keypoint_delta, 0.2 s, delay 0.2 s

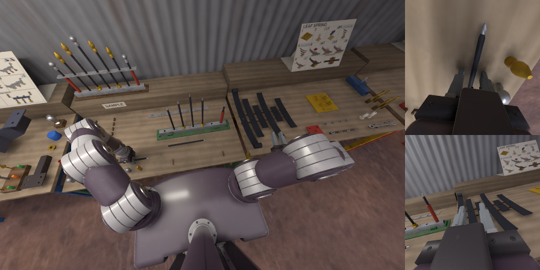R 416 672 375, -4 0 100, 100 -1 4, 32. L -468 895 304, 0 100 0, 18 0 -98, 38. Base. Camera 907, 0 87 48, 100 0 0

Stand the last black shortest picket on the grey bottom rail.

R500500500 L500500500493499537507499463 B500500500
